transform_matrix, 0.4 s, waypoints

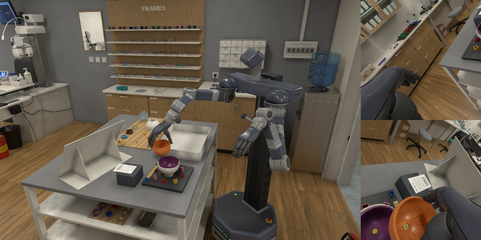R 701 -56 1044, -3 0 -100, 96 -28 -3, 96, tips 15 -12 123, 21 105 124, 3 103 125, -13 98 122, -27 94 107. L 416 290 1063, 22 3 -98, -96 -17 -22, 96, tips 15 12 123, 21 -106 124, 4 -106 125, -13 -107 122, -28 -104 102. Base. Camera 1243 1047 1688, -48 -79 -38, -85 53 -2
right matrix: 0.278 0.960 -0.032 0.701 0.960 -0.279 -0.002 -0.056 -0.011 -0.030 -0.999 1.044; gripper: 0.096; thumb: 0.015 -0.012 0.123; index: 0.021 0.105 0.124; middle: 0.003 0.103 0.125; ring: -0.013 0.098 0.122; little: -0.027 0.094 0.107
left matrix: 0.168 -0.961 0.217 0.416 -0.986 -0.166 0.030 0.290 0.007 -0.219 -0.976 1.063; gripper: 0.096; thumb: 0.015 0.012 0.123; index: 0.021 -0.106 0.124; middle: 0.004 -0.106 0.125; ring: -0.013 -0.107 0.122; little: -0.028 -0.104 0.102
base: 0.000 0.000 0.000

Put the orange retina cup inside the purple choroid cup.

right matrix: 0.287 0.958 0.002 0.683 0.958 -0.287 0.001 -0.004 0.001 0.001 -1.000 1.022; gripper: 0.085; thumb: 0.015 0.013 0.127; index: 0.020 0.093 0.128; middle: 0.004 0.091 0.125; ring: -0.013 0.096 0.121; little: -0.028 0.097 0.106
left matrix: 0.168 -0.962 0.217 0.416 -0.986 -0.166 0.031 0.290 0.007 -0.219 -0.976 1.063
